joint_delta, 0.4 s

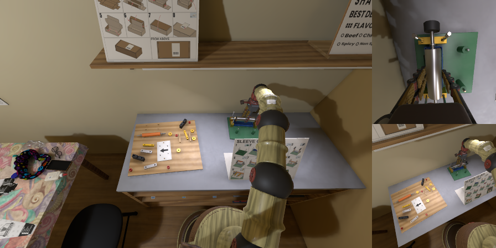R joints 7 63 11 40 0 66 75, 855 -98 88, 0 0 -100, -99 -15 0, 43. Torso joints 268. Base. Camera 57 207 932, 60 14 -79, 22 -98 0

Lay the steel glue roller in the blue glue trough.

R499511502496499490501490 B500500500
